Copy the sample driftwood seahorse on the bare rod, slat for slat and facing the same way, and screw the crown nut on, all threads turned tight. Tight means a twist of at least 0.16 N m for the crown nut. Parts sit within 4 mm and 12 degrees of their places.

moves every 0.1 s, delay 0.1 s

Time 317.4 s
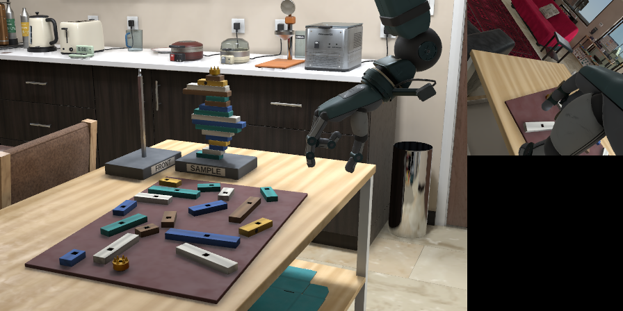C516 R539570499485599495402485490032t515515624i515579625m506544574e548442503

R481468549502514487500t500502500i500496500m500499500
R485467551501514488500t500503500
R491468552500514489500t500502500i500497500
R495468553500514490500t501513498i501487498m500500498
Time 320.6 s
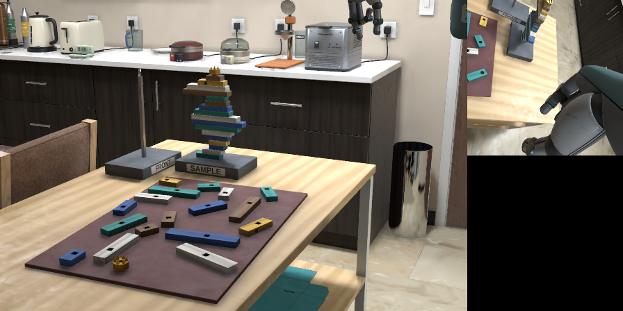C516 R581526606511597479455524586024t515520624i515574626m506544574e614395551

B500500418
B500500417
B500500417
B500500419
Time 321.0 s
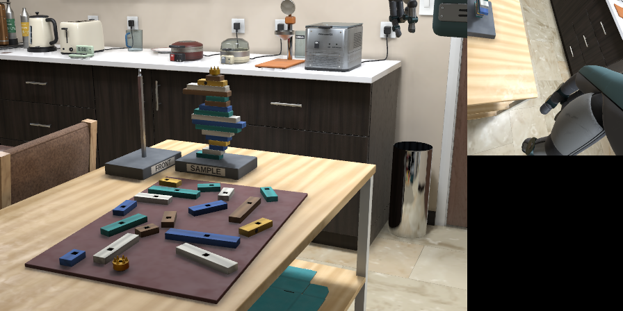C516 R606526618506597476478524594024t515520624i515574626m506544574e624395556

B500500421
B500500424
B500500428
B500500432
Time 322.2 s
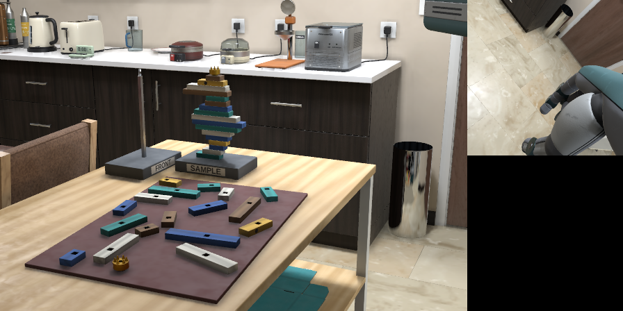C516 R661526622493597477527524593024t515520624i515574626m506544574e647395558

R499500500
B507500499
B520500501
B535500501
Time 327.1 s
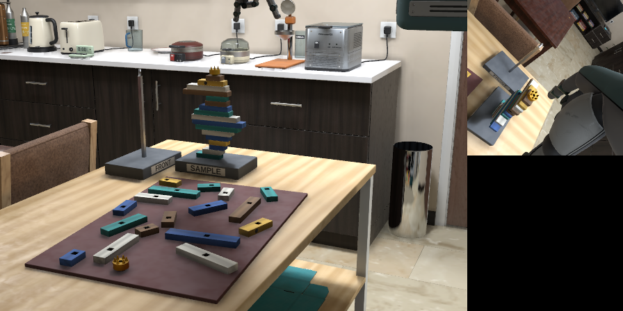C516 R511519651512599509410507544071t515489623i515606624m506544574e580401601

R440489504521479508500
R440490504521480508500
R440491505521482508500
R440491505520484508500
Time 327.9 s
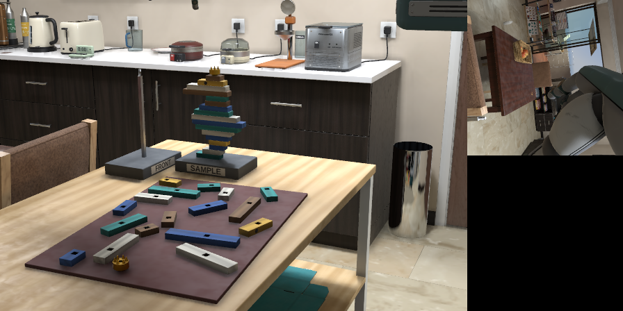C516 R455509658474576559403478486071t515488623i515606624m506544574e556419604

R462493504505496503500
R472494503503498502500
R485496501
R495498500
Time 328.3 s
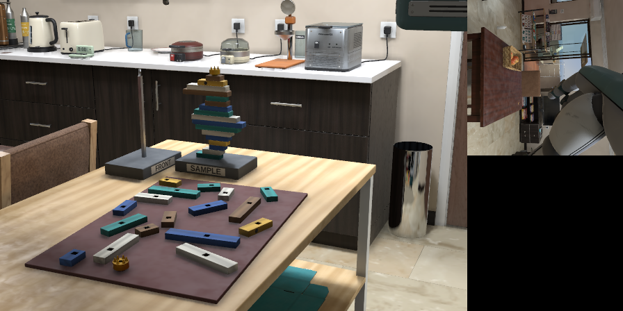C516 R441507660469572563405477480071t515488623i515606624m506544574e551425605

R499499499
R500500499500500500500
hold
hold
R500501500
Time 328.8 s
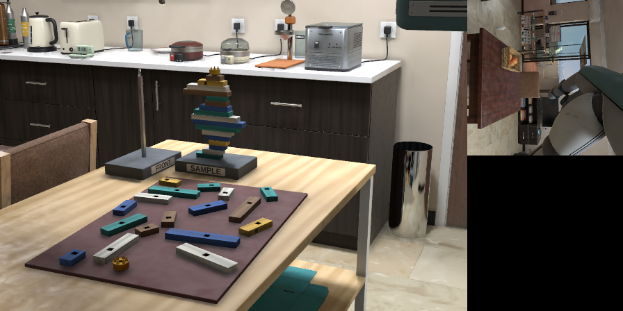C516 R439507660469571563405477479071t515488623i515606624m506544574e551426605

R500504500e500505500
R500508500e500509500
R500511500e500512500
R500514500e500514500
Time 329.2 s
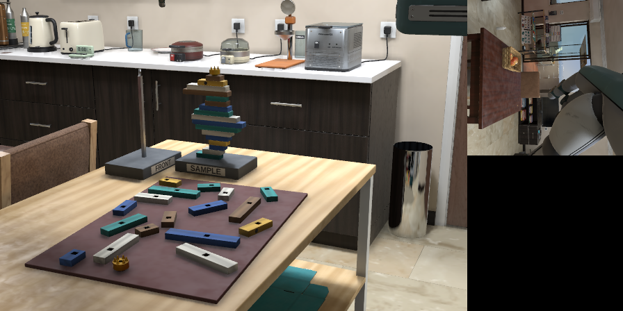C516 R439510660469571563405477479071t515488623i515606624m506544574e551429605

R500517500e500518500
R500520500e500520500
R500522500e499521500
R500525500e498522501
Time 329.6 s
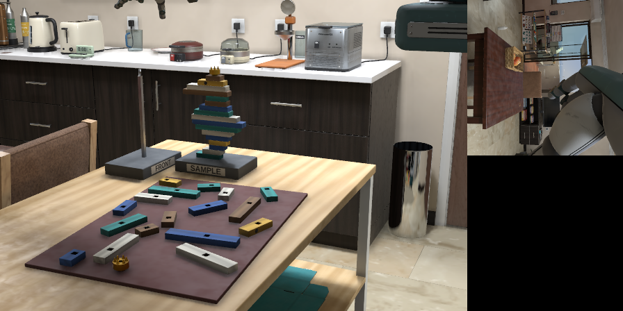C516 R439517660469571563405477479071t515488623i515606624m506544574e550435605

R500523500e499521501
R500521500e500520500
R500519500e500520500
R500519500e500520500
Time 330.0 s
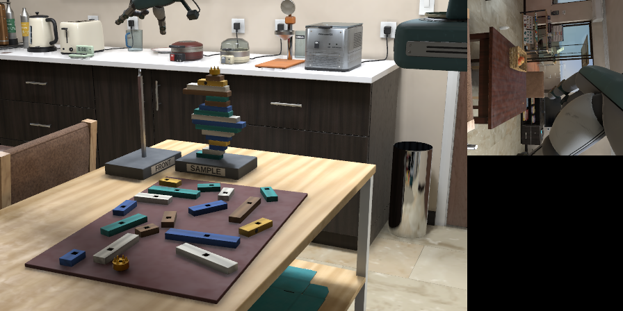C516 R439527660469571563405477479071t515488623i515606624m506544574e550444605

R500520500e500520500
R500521500e500520500
R500520500e500520500
R500520500e500520500
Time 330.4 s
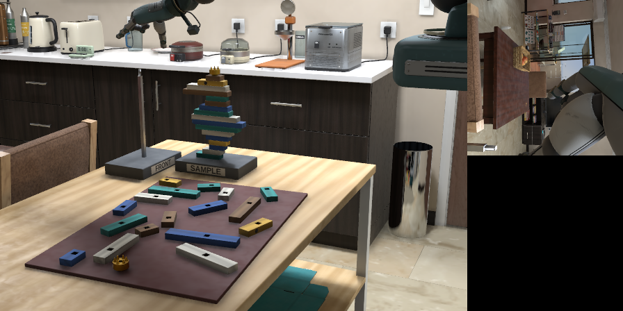C516 R439537660469571563405477479071t515488623i515606624m506544574e550456605

R501519500e500520500
R501520500e500520500
R500520500e500521500
R500520500e500521500
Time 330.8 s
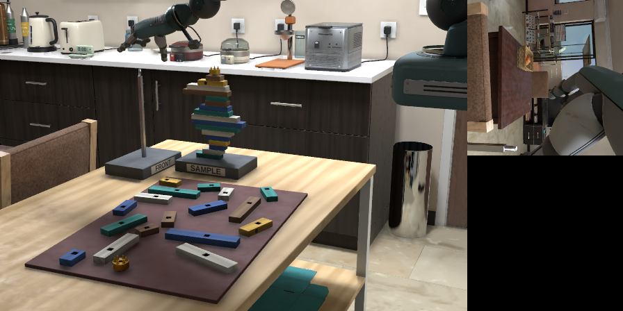C516 R439546660469571563405477479071t515488623i515606624m506544574e550465605

R500521500e500521500
R500521500e500521500
R500522500e500522500
R500521500e500521500
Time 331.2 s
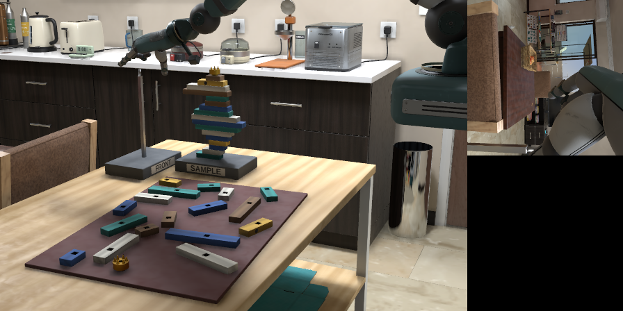C516 R439554660469571563405477479071t515488623i515606624m506544574e550471605

R500519500e500520500
R500519500e500520500
R500521500e500521500
R500521500e500521500
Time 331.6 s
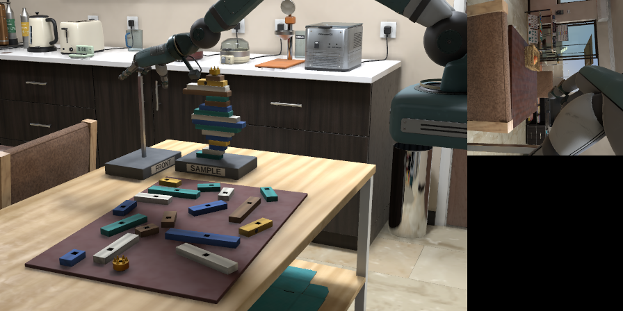C516 R439563660469571563405477479071t515488623i515606624m506544574e550481605

R500521500e500521500
R500520500e500521500
R500521500e500521500
R500521500e500521500
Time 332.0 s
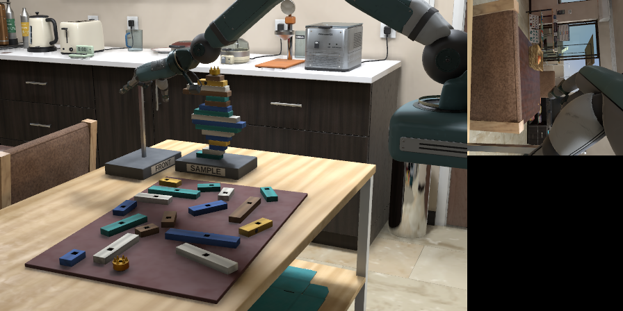C516 R439574660469571563405477479071t515488623i515606624m506544574e550492605

R500522500e500521500
R500520500e500520500
R500519500e500519500
R500519500e500519500
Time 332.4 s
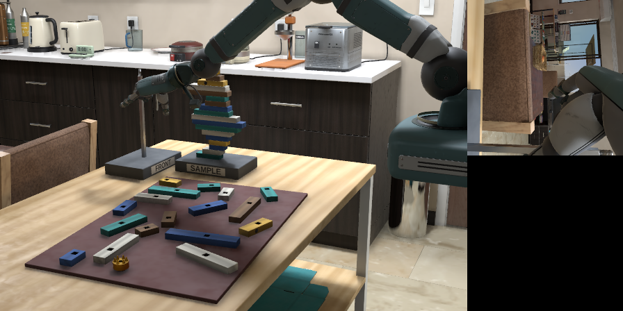C516 R439582660469571563405477479071t515488623i515606624m506544574e550499605

R500519500e500519500
R500519500e500519500
R501519500e500519500
R501519500e500519500
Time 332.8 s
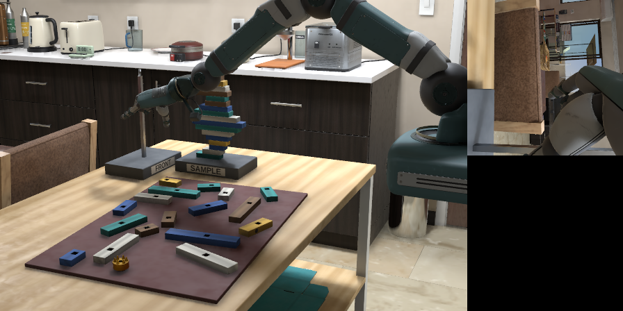C516 R439591660469571563405477479071t515488623i515606624m506544574e550509605

R500519500e500520500
R500520500e500521500
R500520500e500521500
R500518500e501520500
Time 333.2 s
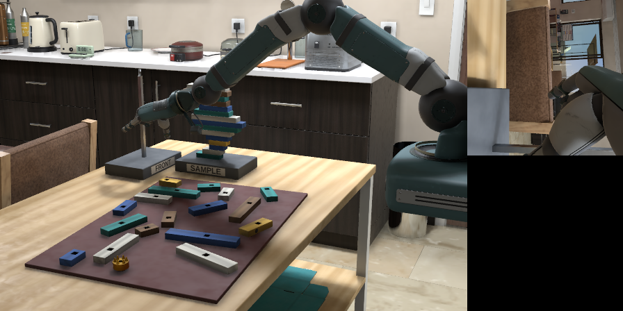C516 R439600660469571563405477479071t515488623i515606624m506544574e550518605

R500516500e501519499
R500513500e501515499
R500509500e500510500
R500505500e500506500
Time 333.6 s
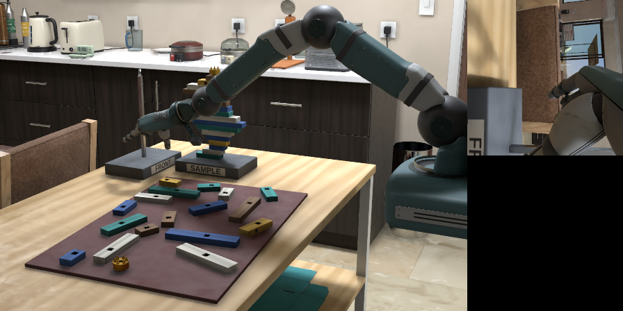C516 R439606660469571563405477479071t515488623i515606624m506544574e551525605

R500503500
hold
hold
hold
R499507502
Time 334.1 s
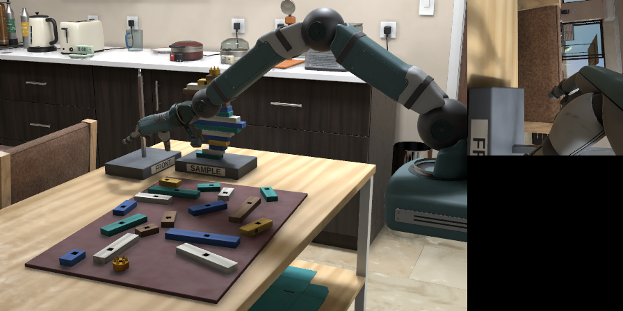C516 R439606660469571563405477479071t515488623i515606624m506544574e551526605

R499513505
R498516506
R498515505500501500500
R499514505
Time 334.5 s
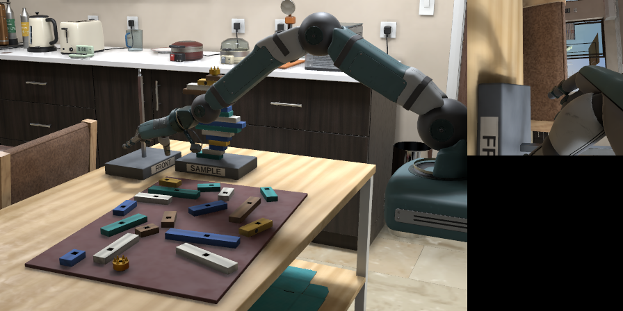C516 R438611662469571563405477480071t515488623i515606624m506544574e548530607

R499515505
R499515505
R498514505
R498508506
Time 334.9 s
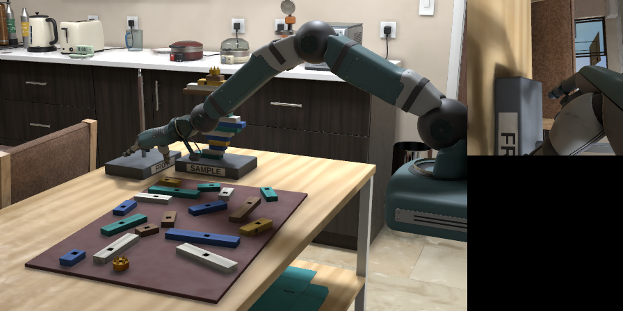C516 R438617664470571563405477481071t515488623i515606624m506544574e547533608

R498503508501501500500
R497500509
R497501508
R497500508501501501500
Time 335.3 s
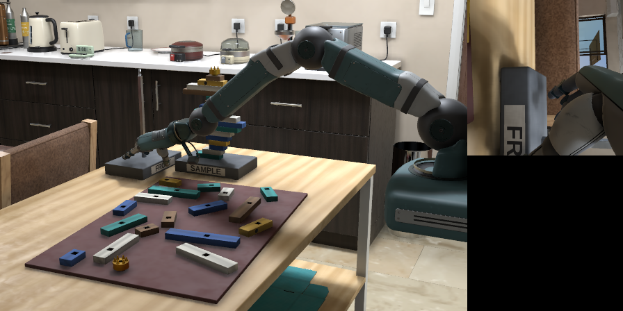C516 R437619667471571564404477481072t516487623i515606624m506544574e545537610

R496500509
R495500509501500500500t497504501
R495501509502500500500t495506502
R494501508t493510503
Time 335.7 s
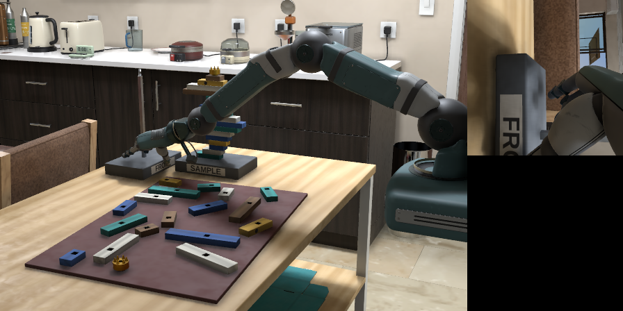C516 R436619671471570565404477482078t520481621i515606624m506544574e545539611

R493500508t491513504
R492500507502500501500t489517505
R490501506t488520506
R489501506t488522507
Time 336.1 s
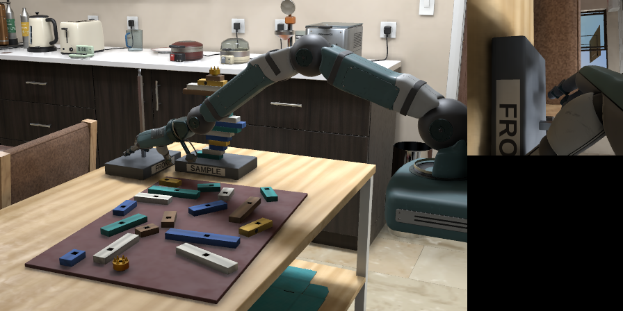C516 R436619675472570566404477484082t523477619i515606624m506544574e545541613

R488500505503499501500t487524507
R488500504t486526507
R488500504t484526506
R488499504502499501500t486525505
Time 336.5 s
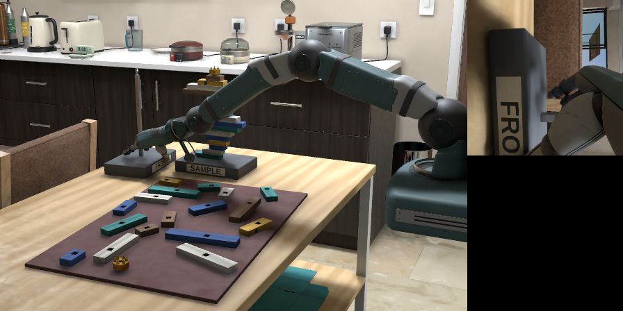C516 R435620680473569567404478484077t518482621i515606624m506544574e544545615

R489498503502499501500t489523504
R491496500502499501500t492522504
R493496499t494521504
Rt496520504
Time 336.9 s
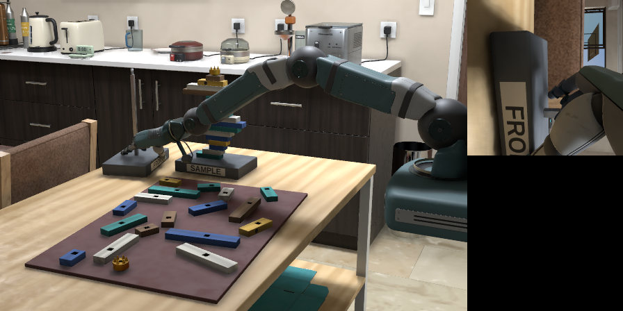C516 R433620682472568568404477484071t510489623i515606624m506544574e543548615

Rt497519504
Rt498518504
Rt499517503
R497496497t504509503i500493502
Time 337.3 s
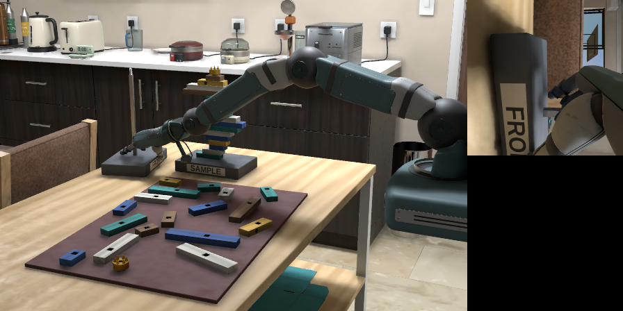C516 R433620682472567568404477484069t509491623i515606624m506544574e543548615

R502494495t506503502i500489502
R504492493499500501500t506501501i500488501
R501485492495502502500i500489500
R497478492490504504500i500490500
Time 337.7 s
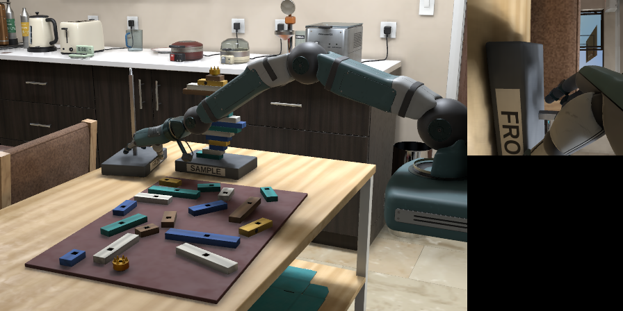C516 R433617680471568568404475484060t514493624i515593626m506544574e544543614

R491470490484507508500i500489500
R485466487477510511500i500489500
R480466485471512514500t500501501i500494500
R478471485468514515500t500514502i500494500m500500499
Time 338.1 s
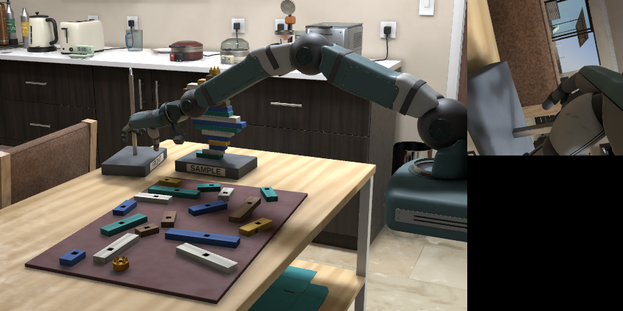C516 R430607675469579553407463500055t515492624i515581626m506544574e545540612

R478482485466515516500t500509501m500499500
R478495485466516516500t500510500m500500501
R478509485466516515500t500506499m500500501
R478519486467516515500t500507499
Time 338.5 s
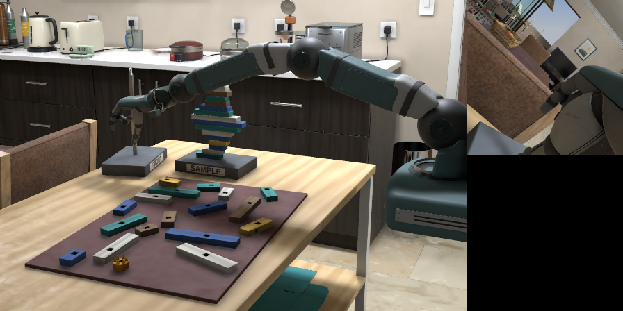C516 R418599666456589514424455547041t515503625i515575626m506543575e542547611

R480528488469515514500t500508499
R484532490474513511500t500510500
R489529492482509508500t500503500i500495499m500500499
R493522495489505505500t500512499i501485497m500500497
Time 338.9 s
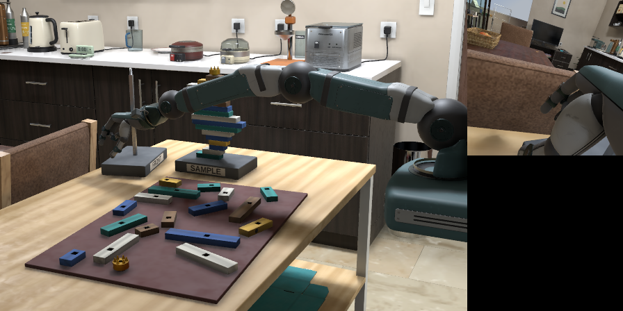C516 R411609661442581490443469576032t515512624i515575626m506543575e538558611

R497511498495502503500t500504500i500501500m500500499
Rt500503500m500500501
R500500500
R500500500500500500500
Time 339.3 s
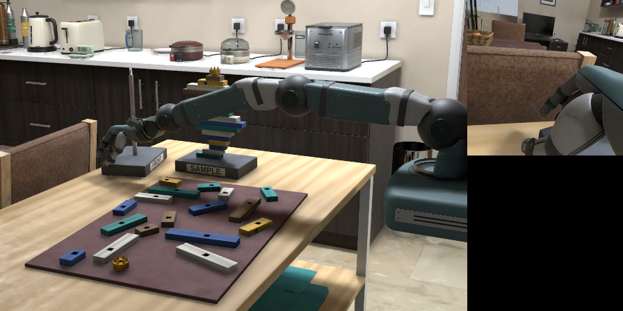C516 R409615659438577485448474581025t515519624i515574625m506543574e537564611

hold
R500502501
R500511503
R499518505
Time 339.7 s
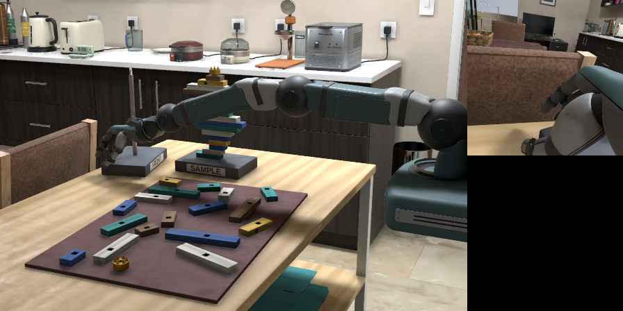C516 R409616659438577485448474581026t515518624i515575625m506543574e537565611

R500518503
R502513500500500500500
R504507498
R505503498500500498500
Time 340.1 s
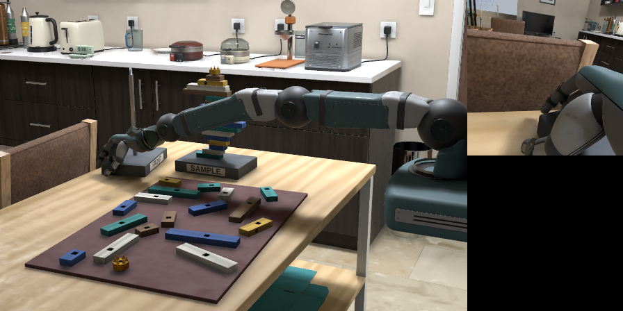C516 R409623660438577485448474581026t515518624i515575625m506543574e537570611

R506503496500499496500
R507503495500499494500
R507503494499498493500
R508503493499498493500i499494500
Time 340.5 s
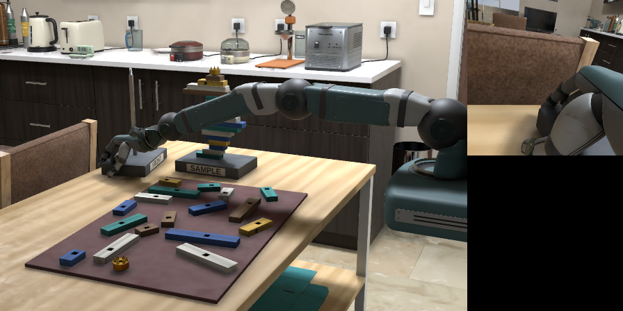C516 R411623659443581484445477580029t515518624i516581626m506544574e537565611

R509502493499498492500i499490499
R510502494499498492500i499485499
R510503494499498492500i499480499
R510503494500498492500i499478499
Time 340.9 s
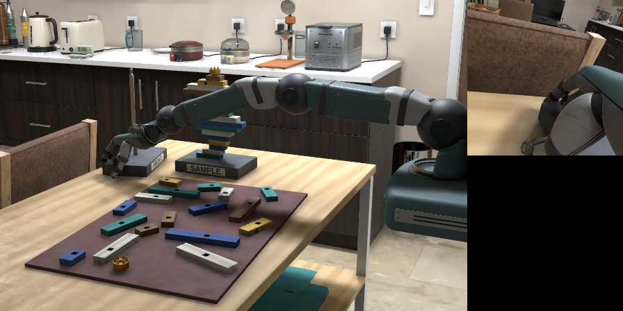C516 R414623656452586482441484579033t515518624i516588625m506543574e537562610

R511503494500497493500i500475498
R511504494500498494500i500474498
R512504495501498496500i500474497
R513504495501498496500i500475497
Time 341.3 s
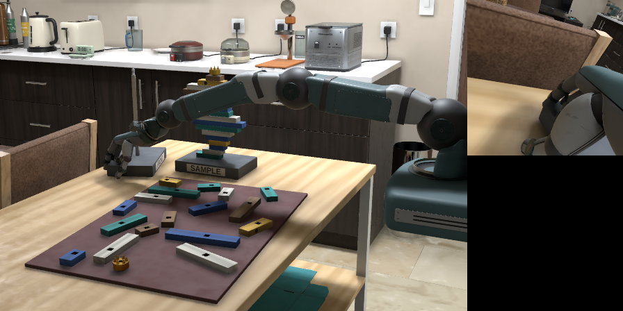C516 R417623654460590481436488576029t515518624i515582625m506543574e537558609

R514504495501498496500i501475496
R513504495501498496500i501476496
R513504495502498496500
R513504495502498497500i502479496
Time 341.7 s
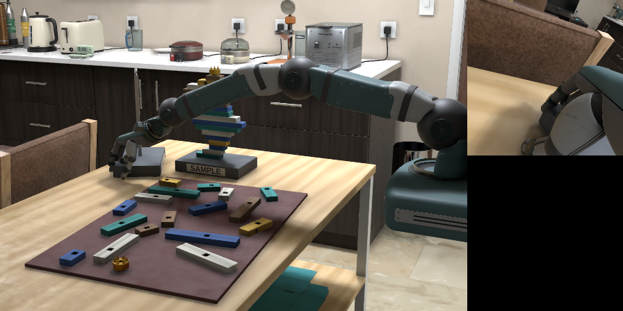C516 R421623651465592483432488573025t515518624i515574625m506543574e539552608

R513504495501498497500
R514503496501498497500
R514502497502498497500i500485496
R512502497501498497500i500487496
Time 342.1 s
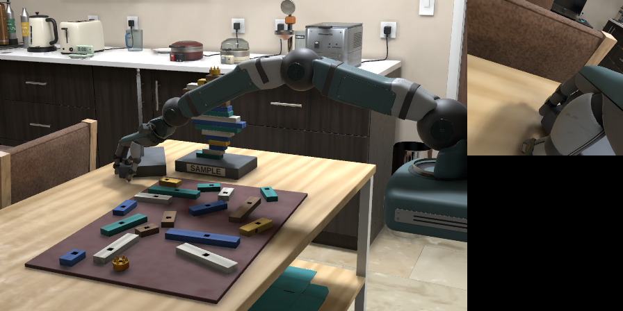C516 R425623649468594484429488569023t515518624i516570625m506543574e540546607

R509502499i500488497
R506502500500500499500i500490498
Ri500492498
Ri500493498
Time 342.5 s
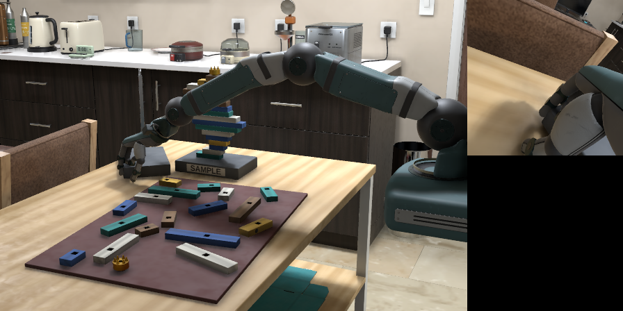C516 R426624649470594485428488568022t515518624i515569624m506543574e541545607

R503501501i500494499
R500500498499500499500i500495499
R499497495i500496499
R499487495500499500500i500497500
R501478496i499501501
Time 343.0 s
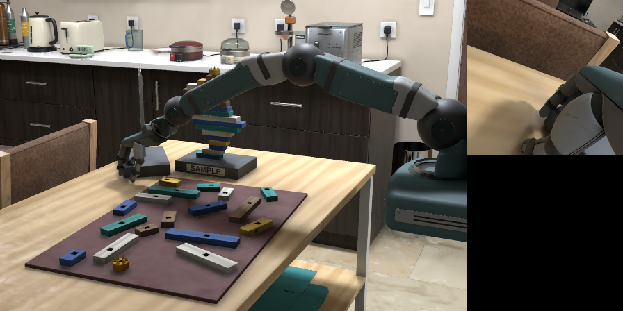C516 R426623647471594484427489568021t515518624i515566624m506543574e541544606

R501475496i500506501
R500479495i500508501
R500489497
R500497499
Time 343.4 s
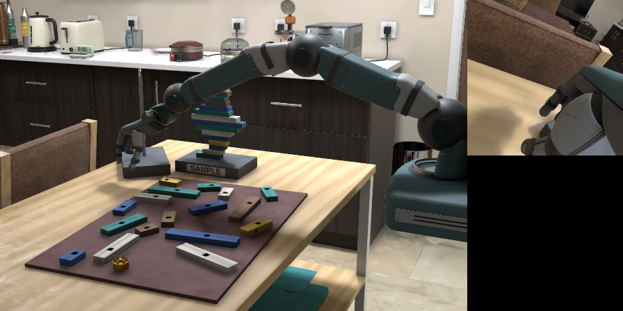C516 R426613645471594484427489567024t515518624i515573625m506543574e542539605

hold
R500500501
R501499501
R501496500e500495500
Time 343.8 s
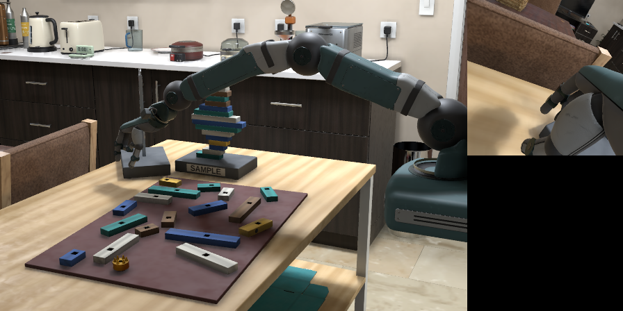C516 R426613646471594484427489567025t515518624i515575625m506543574e542539605

R500489500e500489500
R500483500e500483500
R500478500e500479500
R500474500e501477500
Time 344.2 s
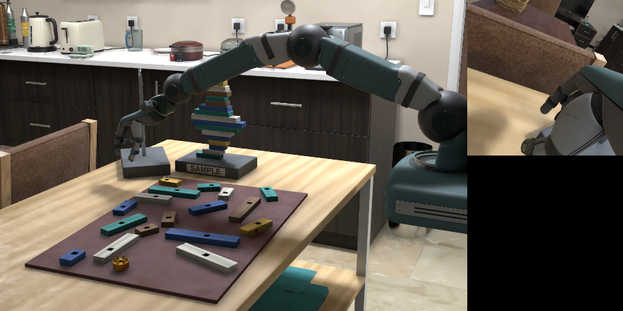C516 R426606645471594484427489567025t515518624i515575625m506543574e542532605

R500474500e501477500
R500478500e500479500
R500480500e500480500
R500480500e500480500
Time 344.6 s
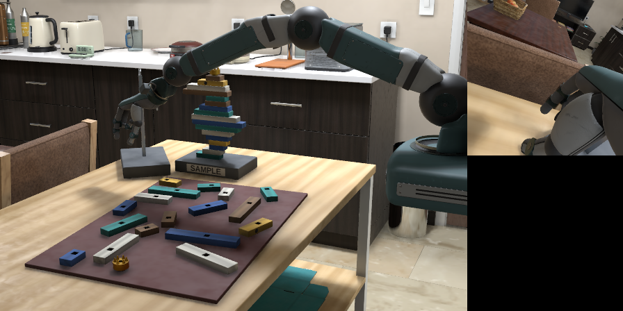C516 R426596645471594484427489567025t515518624i515575625m506543574e543525605

R500480500e500480500
R500480500e500480500
R500481500e500480500
R500480500e500479500
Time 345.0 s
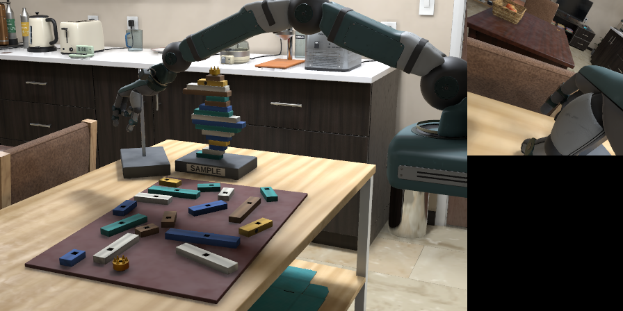C516 R426586645471594484427489567025t515518624i515575625m506543574e543514605

R500479500e500479500
R500479500e500479500
R500481500e500479500
R500485500e499481500
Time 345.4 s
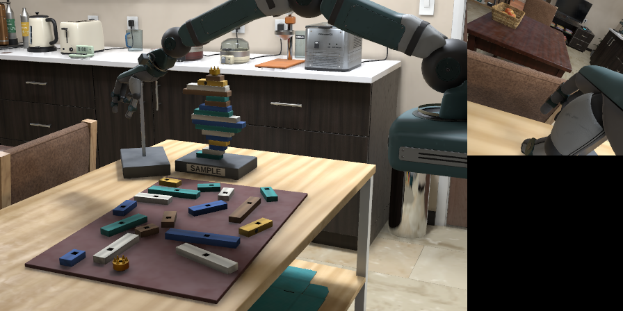C516 R426578645471594484427489567025t515518624i515575625m506543574e543507605

R500491500e499488500
hold
hold
hold
